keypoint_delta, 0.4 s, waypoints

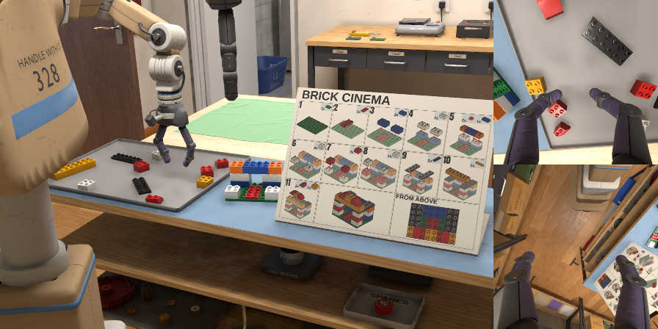R -33 184 826, 0 100 0, -6 0 100, 126, tips 0 -74 146, 0 74 147. L -206 531 1454, 1 100 -1, -85 1 53, 43, tips 0 30 146, 0 -30 147. Base. Camera 594, -2 36 93, 100 5 0

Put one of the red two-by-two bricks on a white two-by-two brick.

R500500500499500500499500500 L393506588512499512483501492t500500500i500501500 B500500500
